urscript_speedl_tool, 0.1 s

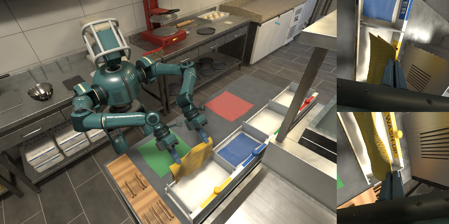R -22 674 459, 41 77 -49, 49 -63 -60, 2. L 109 676 563, 40 77 -50, 49 -64 -60, 2. Base. Camera 876, -6 65 75, 100 9 0

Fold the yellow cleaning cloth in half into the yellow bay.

speedl(in_tool([0.004, 0.057, 0.078, -0.30, -0.03, -0.02]), a=5) # right
rq_move(245) # right
speedl(in_tool([0.004, 0.066, 0.083, -0.39, 0.00, -0.01]), a=5) # left
rq_move(245) # left
set_base([0.000, 0.000, 0.00])
